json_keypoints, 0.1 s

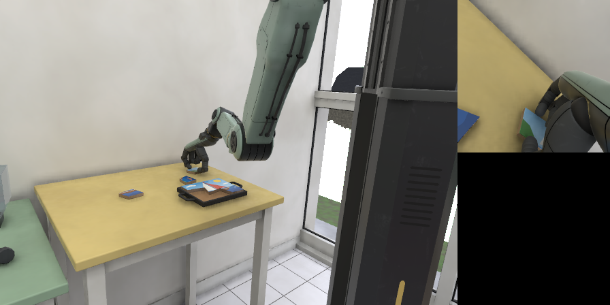R 419 -549 766, 0 -1 -100, 87 -50 1, 22, tips 22 28 129, 22 85 130, 8 52 86, -13 48 76. Camera 94 597 1138, 16 -96 -24, -98 -17 4
{"arm": {"points": [418.6, -547.6, 886.3, 401.0, -538.2, 766.1, 437.1, -558.9, 766.4], "thumb": [22.3, 27.6, 128.8], "index": [22.4, 84.8, 130.4], "middle": [8.0, 51.7, 85.8], "ring": [-13.2, 48.3, 75.8]}}

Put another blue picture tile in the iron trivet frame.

{"arm": {"points": [418.5, -547.6, 886.4, 407.3, -541.9, 766.3, 430.5, -555.1, 766.5], "thumb": [23.3, 43.6, 123.7], "index": [25.4, 68.8, 124.4], "middle": [8.0, 51.9, 81.7], "ring": [-13.2, 48.3, 73.4]}}
